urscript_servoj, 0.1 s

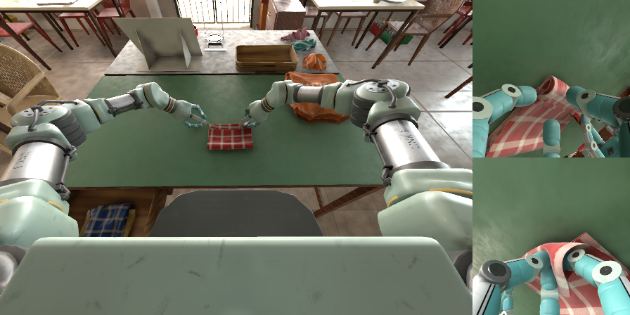R joints 84 22 -111 67 -72 42 7, 632 -37 835, 17 55 -82, -96 -10 -27, 2, tips 0 -9 147, 9 7 148, -7 2 147. L joints 76 39 -96 70 -73 52 -10, 628 157 849, 21 -62 -75, 95 -6 31, 34, tips 0 25 147, 22 -12 147, -22 -12 147. Torso joints 370. Base. Head 0 58. Camera 96 1 1389, 53 0 -85, 0 -100 0
servoj([1.4588, 0.3826, -1.9420, 1.1714, -1.2499, 0.7397, 0.1267]) # right
rq_move(251) # right
set_thumb([0.000, -0.009, 0.147]) # right
set_index([0.009, 0.007, 0.148]) # right
set_middle([-0.007, 0.002, 0.147]) # right
servoj([1.3259, 0.6721, -1.6737, 1.2170, -1.2755, 0.9006, -0.1830]) # left
rq_move(194) # left
set_thumb([0.000, 0.025, 0.147]) # left
set_index([0.022, -0.012, 0.147]) # left
set_middle([-0.022, -0.012, 0.147]) # left
set_torso([0.370])
set_base([0.000, 0.000, 0.0000])
set_head([-0.0005, 1.0124])

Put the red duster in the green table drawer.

servoj([1.4564, 0.3787, -1.9434, 1.1719, -1.2520, 0.7347, 0.1323]) # right
rq_move(225) # right
set_thumb([0.000, -0.017, 0.146]) # right
set_index([0.014, 0.007, 0.146]) # right
set_middle([-0.015, 0.009, 0.146]) # right
set_index([0.021, -0.012, 0.146]) # left
set_head([-0.0033, 1.0099])
